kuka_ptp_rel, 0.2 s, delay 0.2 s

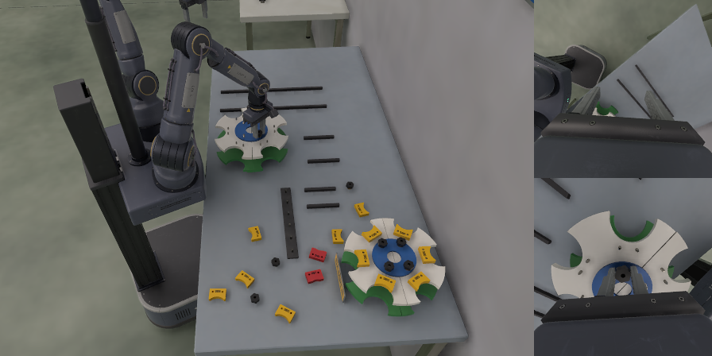R joints -54 44 -43 109 13 43 78, 412 -81 967, 0 0 -100, -94 -33 0, 26. L joints 20 0 8 85 -20 91 -80, 365 387 1222, 0 0 -100, 92 39 0, 81. Torso joints 573. Base. Camera -81 -1185 2036, 29 61 -74, 90 -44 -1

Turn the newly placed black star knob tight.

R: PTP_REL {A1 -3.95, A2 3.60, A3 -6.04, A4 0.33, A5 7.24, A6 1.59, A7 19.74}
R: GRIP(36.5)
